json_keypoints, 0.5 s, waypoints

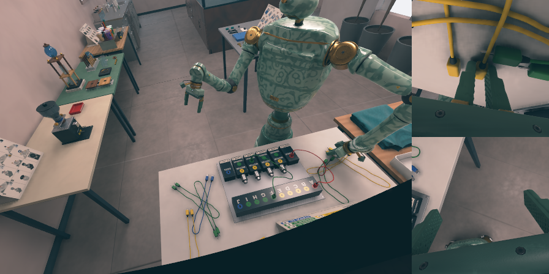R 541 -309 309, 42 0 -91, 0 -100 0, 110. L 104 394 11, -10 -50 -86, 98 -20 0, 14. Base. Camera 1033 443 985, -40 -55 -73, -71 69 -13
{"right": {"points": [490.9, -309.1, 417.5, 541.2, -244.3, 308.4, 541.6, -374.3, 308.8]}, "left": {"points": [116.5, 453.5, 114.0, 120.6, 390.6, 10.6, 87.4, 397.4, 10.6]}, "base": [0.0, 0.0, 0.000]}

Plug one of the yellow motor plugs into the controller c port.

{"right": {"points": [491.0, -309.2, 417.4, 541.3, -244.3, 308.3, 541.7, -374.3, 308.7]}, "left": {"points": [124.4, 442.9, 170.7, 122.6, 389.4, 62.8, 103.1, 393.6, 62.9]}, "base": [0.0, 0.1, 0.000]}
